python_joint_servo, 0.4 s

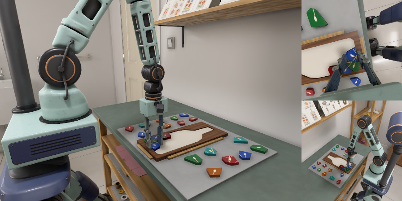R joints 0 30 0 139 -1 11 89, 338 -2 47, 0 0 -100, -100 -3 0, 41. Torso joints 345. Base. Camera -7 -606 419, 46 84 -27, 87 -49 -3
arm.servo_j([0.006, 0.523, 0.002, 2.432, -0.021, 0.185, 1.559])
arm.gripper.move(0.041)
torso.move(0.345)
base.move(0.000, 0.000, 0.000)

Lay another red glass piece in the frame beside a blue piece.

arm.servo_j([0.005, 0.506, 0.002, 2.437, -0.020, 0.197, 1.558])
arm.gripper.move(0.053)
